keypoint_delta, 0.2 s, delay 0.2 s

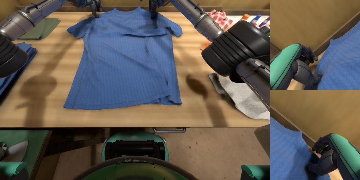R 100 277 664, -3 92 40, -9 -40 91, 36, tips 15 22 124, 21 72 125, 4 72 125, -13 73 122, -28 74 109. L -218 278 656, 5 91 40, -15 40 -90, 35, tips 15 -22 124, 21 -72 125, 4 -73 125, -13 -73 121, -27 -75 109. Base. Head 0 46. Camera 1123, 0 89 45, 100 0 0

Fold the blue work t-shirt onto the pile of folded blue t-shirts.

R500482492501504489500497507t500493500i500503500m500503500r500503500l500504500 L499485492498506483503495512t500513500i500497500m500497500r500497500l500497500 B500500500 E500499
